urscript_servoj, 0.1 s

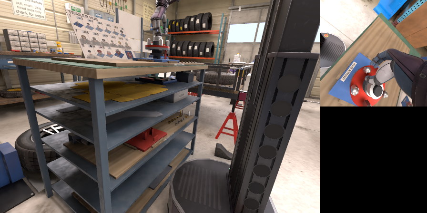R joints 82 42 -118 109 71 -46 2, 400 -119 1022, -11 -35 -93, 29 88 -37, 32, tips 13 17 105, 20 61 105, 5 61 105, -9 34 55, -18 33 48. Torso joints 895. Base. Camera 126 707 891, 29 -91 -30, -95 -32 5
servoj([1.4281, 0.7416, -2.0552, 1.9050, 1.2312, -0.8031, 0.0322])
rq_move(155)
set_thumb([0.013, 0.017, 0.105])
set_index([0.020, 0.061, 0.105])
set_middle([0.005, 0.061, 0.105])
set_ring([-0.009, 0.034, 0.055])
set_little([-0.018, 0.033, 0.048])
set_torso([0.895])
set_base([0.000, 0.000, 0.0000])

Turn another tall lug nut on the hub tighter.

servoj([1.4791, 0.8070, -2.0218, 1.9512, 1.2540, -0.8571, 0.1349])
set_index([0.020, 0.062, 0.105])
set_base([0.000, 0.000, 0.0001])
